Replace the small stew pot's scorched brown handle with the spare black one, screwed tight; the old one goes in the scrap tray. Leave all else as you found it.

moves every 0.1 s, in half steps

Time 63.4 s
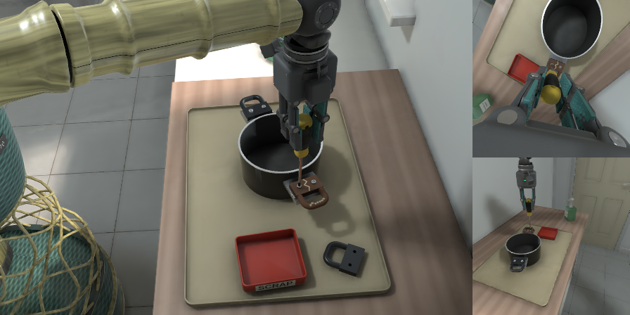C547 R523648402501600499586500551027e417577347

R502504502500388502500
R502504500502390502500
R502504502500392502500
R500504502500392502500
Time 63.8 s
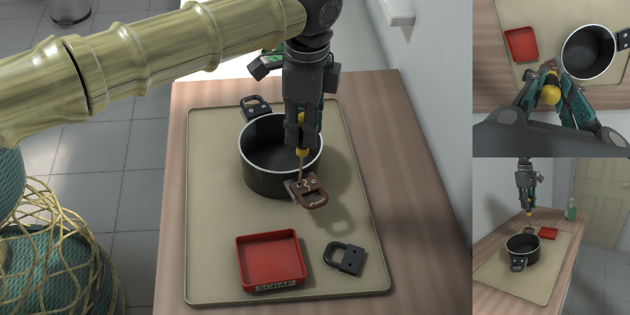C547 R524648403501600500520500598027e421585340

R501504504500392502500
R500504502500392502500
R500504502500392502500
R501504504500392502500
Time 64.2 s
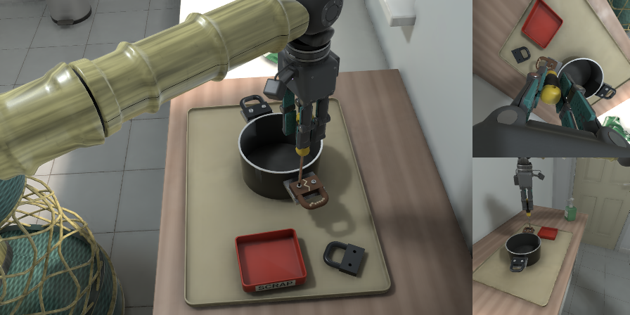C547 R524647403501600500443500582027e424593336

R501504504500392502500
R499504504500392502500
R498504502500392500500
R496504503500392500500
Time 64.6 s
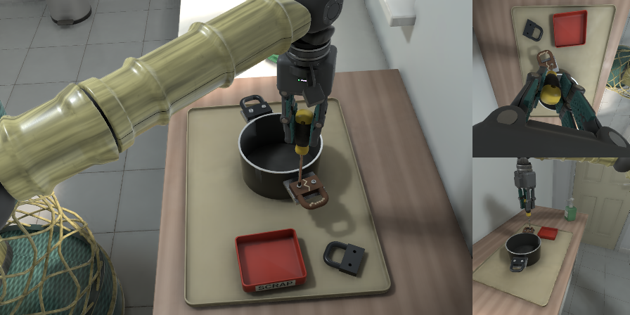C547 R524647404500600500401500515027e427599333

R498504502500392502500
R498504502500392502500
R498504502500392500500
R496504503500408500500
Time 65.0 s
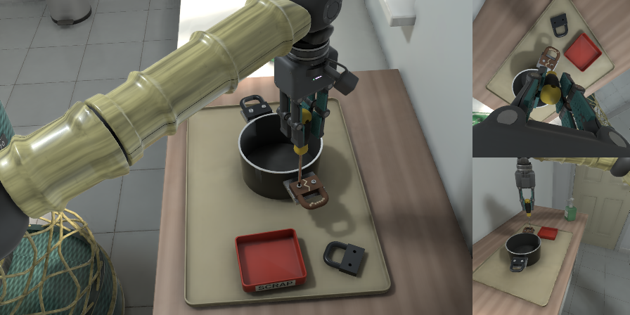C547 R523647404500600499421500439027e429605331

R498504502502450500500
hold
R500504502502498500500
hold
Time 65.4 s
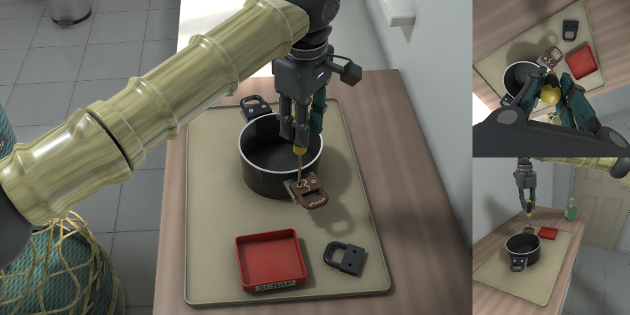C547 R523647404500600500436500423027e429607330

R500500502502494500500
R500492502502482502500
R500486502502474500500
R498486502500480500500
